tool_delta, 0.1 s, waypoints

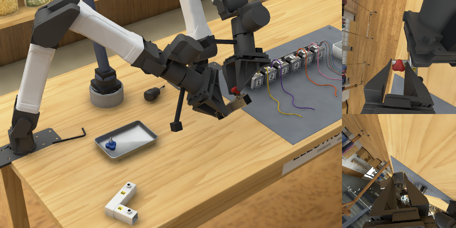R 144 889 1192, 81 58 10, -56 70 44, 25. L 178 830 1224, 9 67 -73, -45 69 57, 36. Camera 986, 1 60 80, 100 -2 0

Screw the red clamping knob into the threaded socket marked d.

R501499500499500501491 L500500500490500518490
